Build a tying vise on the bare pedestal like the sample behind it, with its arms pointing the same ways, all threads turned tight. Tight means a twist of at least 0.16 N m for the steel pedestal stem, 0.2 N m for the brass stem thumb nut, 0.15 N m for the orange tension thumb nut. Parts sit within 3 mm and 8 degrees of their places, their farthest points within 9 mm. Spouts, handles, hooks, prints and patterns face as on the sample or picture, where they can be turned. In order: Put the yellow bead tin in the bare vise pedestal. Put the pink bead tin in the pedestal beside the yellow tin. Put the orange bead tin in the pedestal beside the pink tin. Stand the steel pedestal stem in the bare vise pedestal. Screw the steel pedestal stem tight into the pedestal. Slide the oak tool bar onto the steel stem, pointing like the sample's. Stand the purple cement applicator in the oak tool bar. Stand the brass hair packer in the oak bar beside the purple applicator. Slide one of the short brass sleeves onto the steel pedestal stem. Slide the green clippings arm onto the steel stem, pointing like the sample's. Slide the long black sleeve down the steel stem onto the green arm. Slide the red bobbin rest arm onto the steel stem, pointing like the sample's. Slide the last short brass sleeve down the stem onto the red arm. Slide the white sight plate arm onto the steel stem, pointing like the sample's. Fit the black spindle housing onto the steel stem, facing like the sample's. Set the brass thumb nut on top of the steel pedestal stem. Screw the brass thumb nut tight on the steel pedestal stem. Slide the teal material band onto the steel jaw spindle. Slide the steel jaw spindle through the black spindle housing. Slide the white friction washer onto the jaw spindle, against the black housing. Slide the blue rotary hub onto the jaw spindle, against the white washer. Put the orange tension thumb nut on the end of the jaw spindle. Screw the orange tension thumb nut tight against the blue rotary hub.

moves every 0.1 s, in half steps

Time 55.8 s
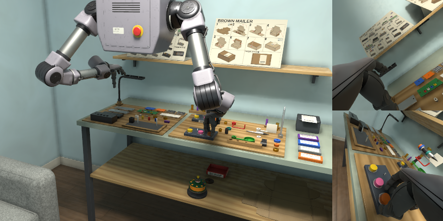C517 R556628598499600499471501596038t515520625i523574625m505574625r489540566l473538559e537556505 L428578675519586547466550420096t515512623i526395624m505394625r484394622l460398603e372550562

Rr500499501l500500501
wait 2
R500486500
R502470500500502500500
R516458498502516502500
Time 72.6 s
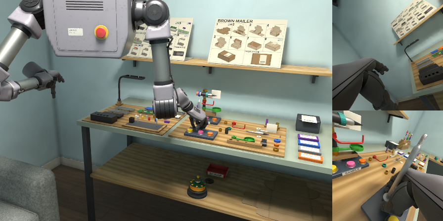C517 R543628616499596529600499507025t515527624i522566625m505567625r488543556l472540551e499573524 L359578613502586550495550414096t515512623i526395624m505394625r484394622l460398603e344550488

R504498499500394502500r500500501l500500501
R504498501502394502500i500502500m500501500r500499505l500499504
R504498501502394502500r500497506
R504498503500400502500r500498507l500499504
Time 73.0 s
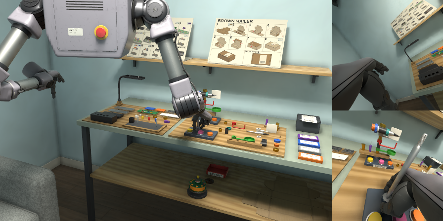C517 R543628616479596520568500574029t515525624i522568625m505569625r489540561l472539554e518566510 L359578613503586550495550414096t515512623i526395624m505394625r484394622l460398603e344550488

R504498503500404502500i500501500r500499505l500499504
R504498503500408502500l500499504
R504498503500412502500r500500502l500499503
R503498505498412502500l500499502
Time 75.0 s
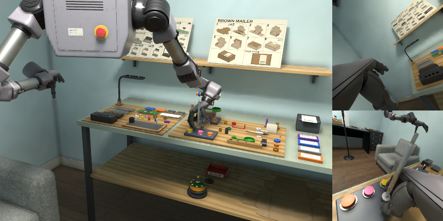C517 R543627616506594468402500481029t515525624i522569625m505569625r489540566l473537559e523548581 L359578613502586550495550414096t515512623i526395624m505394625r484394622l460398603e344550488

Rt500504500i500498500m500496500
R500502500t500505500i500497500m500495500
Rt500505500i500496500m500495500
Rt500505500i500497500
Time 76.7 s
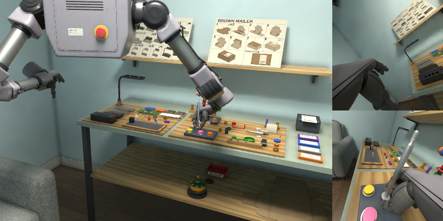C517 R544628616472595483453502588018t515531624i522565625m505563625r488541558l473538553e543554534 L359578613503587550495550414096t515512623i526395624m505394625r484394622l460398603e344550488

R501502496502602500500m500496499r500501499l500501499
R499500496504596501500
R498500498504590499500
R496500497504590499500t501511497r500501499l500501499
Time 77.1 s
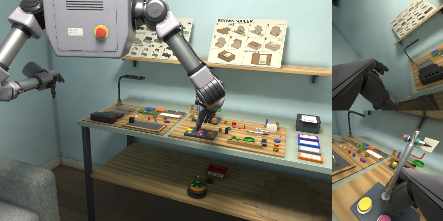C517 R543628615468595505520502598018t515531624i522565625m505563625r488542557l472539552e538556514 L359578613502586550495550414096t515512623i526395624m505394625r484394622l460398603e344550488

R496500499502590498500
R496500501502592498500
R496500501502596498500
R496500501500602498500
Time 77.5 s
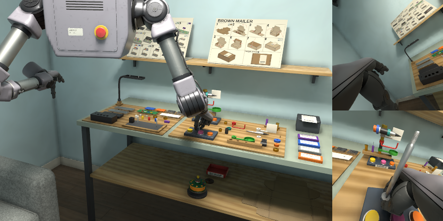C517 R543628615478595524575501566018t514530624i522565625m505563625r488543556l472540551e519565509 L359578613502586550495550414096t515512623i526395624m505394625r484394622l460398603e344550488

R495500503501606496500
R495500505501610496500
R495500505501602496500
R497500506500582498500
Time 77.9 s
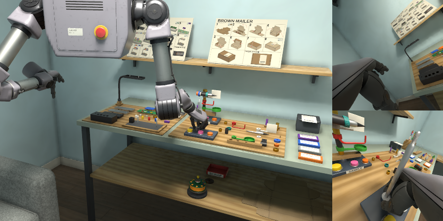C517 R543628615500595532600501497018t514530624i522564625m505563625r488543556l472540551e500572521 L359578613502586550495550414096t515512623i526395624m505394625r484394622l460398603e344550488

R499498506500558498500
R501498504498528498500
R501500504498510498500
hold
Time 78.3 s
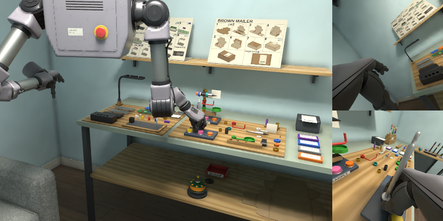C517 R543628615509595531596500471018t513530624i522564625m505563625r488543556l472540551e495573529 L359578613502586550495550414096t515512623i526395624m505394625r484394622l460398603e344550488

hold
R503498505t502506499i500498500m500498500
R503496505500494500500t500501500i500499500m500499500
R506498503500470500500t500499500i500501500m500501500
R506498503500442500500
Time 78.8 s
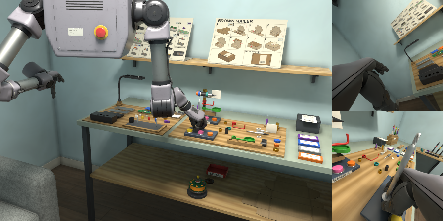C517 R543628616507595531598500479020t513529624i522565625m505564626r488543556l472540551e497573527 L359578613502586550495550414096t515512623i526395624m505394625r484394622l460398603e344550488

R506500501500416500500t501500500i500502500m500501500
R506500501500398500500t501500500i500502500m500501500
R506498499502392500500t500497500i500503500m500503500
R506498501502392500500t499497499i500502500
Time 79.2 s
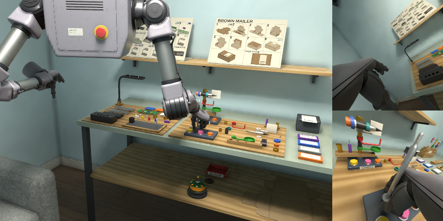C517 R543628616486595528590500545025t514527625i522567625m505566625r488543556l472540551e511568512 L359578613503586550495550414096t515512623i526395624m505394625r484394622l460398603e344550488

R506498503502398500500i500501500
R505498505500404500500t500499500m500502500r500499503l500499503
R504498503500408502500t501499500r500499505l501498505
R503498505500410502500i500501501r500499505l501498506
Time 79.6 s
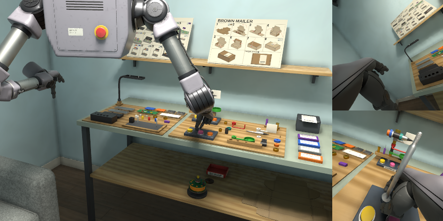C517 R543628616471595512540501591029t513525624i522568625m505569626r488542559l473539554e532559510 L359578613503586550495550414096t515512623i526395624m505394625r484394622l460398603e344550488

R503498505500410502500t501500500i500501500r500499506l500499505
R501498506500410502500i500501500r500499505
R501498506500404502500r500499504l500500502
R501496508500400502500t501500500
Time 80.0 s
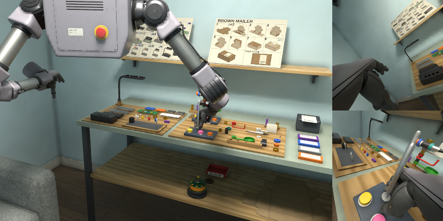C517 R543628616469595492477501597030t514524624i522569625m505569626r489540565l473538559e544553524 L359578613502586550495550414096t515512623i526395624m505394625r484394622l460398603e344550488

R499496506500392502500
R495496505500390502500
R493498505500390502500
R493498505498388502500
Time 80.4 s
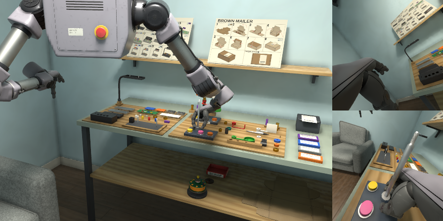C517 R544628616483595473416500554030t515524624i522569625m505569626r489540566l473538559e538555553 L359578613502586550495550414096t515512623i526395624m505394625r484394622l460398603e344550488

R493498505498390500500
R490496503498402500500
R492496501496422499500
R496496497496452499500
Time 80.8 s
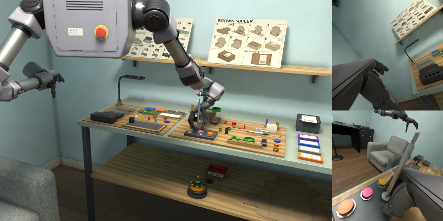C517 R544628616503595468400500490030t515524624i522569625m505569626r489540566l473538559e525549578 L359578613502586550495550414096t515512623i526395624m505394625r484394622l460398603e344550488

hold
hold
hold
hold
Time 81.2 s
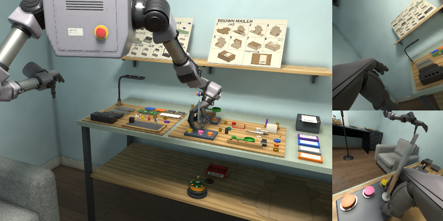C517 R543627616506594468402500482030t515524624i522569625m505569626r489540566l473538559e524548581 L359578613502586550495550414096t515512623i526395624m505394625r484394622l460398603e344550488

hold
R498502500t500502500i500498500m500497500
R498504500t500504500i500496500m500494500
Ri500496500
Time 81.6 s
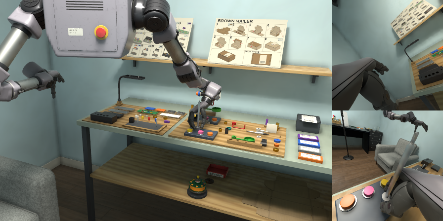C517 R543628616506594467402500482024t515527624i522567625m505565626r489540566l473538559e523548581 L359578613502586550495550414096t515512623i526395624m505394625r484394622l460398603e344550488

Rt500503500i500496500m500494499
Rt500503500i500496500m500499499
Rt500503500i500495500
Rt500501500i500499500m500498499
R502500500500504500500t500504499i500498499m500495499r500500499l500500499
R502500500500528500500t501506498i500497498m500494498r500500497l500500497
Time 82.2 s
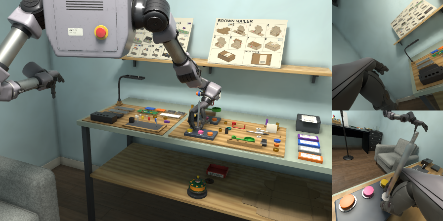C517 R543628616506594467401500483020t515529624i522564626m505564625r489540566l473538559e523548581 L359578613502586550495550414096t515512623i526395624m505394625r484394622l460398603e344550488

R506502501502558500500t501507498i500495498
R508502497502586500500t501508498m500496499r500500497l500500498
R508500497500602500500t500508498i500494499m500495499r500500497l500500498
R507500497500608500500t500509498l500500498
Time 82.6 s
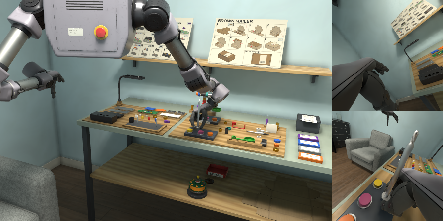C517 R543628616489594469407501537018t515530624i522565625m505563625r489540562l473538556e534554562 L359578613503586550495550414096t515512623i526395624m505394625r484394622l460398603e344550488

R505500495502610500500i499493499m500494498r500500497l500500498
R505500495502610500500l500501498
R503502494502608500500t501510497r500501497l500501498
R501502494502604500500l500501498
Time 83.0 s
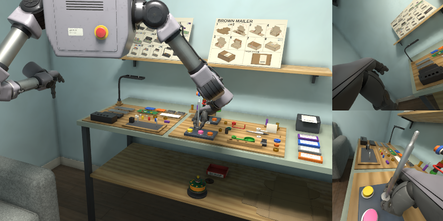C517 R543628616471595485459502591018t515529624i522563626m505562625r488540558l473539553e543554531 L359578613503586550495550414096t515512623i526395624m505394625r484394622l460398603e344550488

R501502494502600500500
R499502494502594500500r500501499l500501499
R497500495502590498500
R497500495502590498500
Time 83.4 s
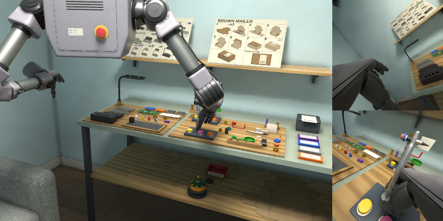C517 R543628616468595507525502597018t515529624i522563626m505562625r488542557l472540552e537557513 L359578613502586550495550414096t515512623i526395624m505394625r484394622l460398603e344550488

R496500497502592498500m500496499r500501499l500501499
R494500499502592498500
R494500499502598498500
R494500501500604498500
